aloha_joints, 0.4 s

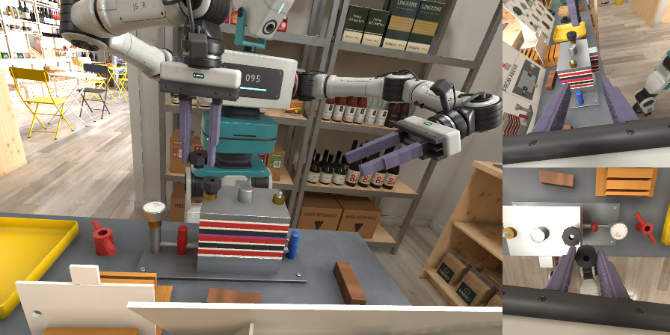R joints 111 36 -95 87 107 -98 -110, 496 -188 1079, 0 1 -100, -31 -95 -1, 37. L joints 102 41 -109 60 -16 82 -91, 544 140 1094, -16 -85 -50, -98 19 0, 56. Torso joints 371. Base. Camera 955 -232 1265, -87 29 -39, 26 96 12
[1.785, 0.709, -1.897, 1.041, -0.285, 1.439, -1.583, 0.44, 1.942, 0.634, -1.661, 1.520, 1.863, -1.708, -1.928, 0.29, 0.371, 0.000, 0.000, 0.000]

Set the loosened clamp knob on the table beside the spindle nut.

[1.786, 0.709, -1.898, 1.042, -0.286, 1.438, -1.582, 0.44, 1.961, 0.798, -1.672, 1.624, 1.850, -1.732, -1.697, 0.00, 0.371, 0.000, 0.000, 0.000]
